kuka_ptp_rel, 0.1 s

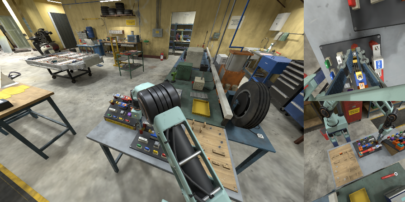R joints -55 48 -12 76 11 57 -54, 437 440 86, 0 0 -100, 100 9 0, 12. Torso joints 399. Base. Camera 1 168 691, 75 30 -59, 37 -93 0

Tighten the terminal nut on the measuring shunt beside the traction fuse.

PTP_REL {A1 -1.63, A2 0.54, A3 -3.12, A4 -0.19, A5 2.88, A6 0.56, A7 9.91}
GRIP(0.0)
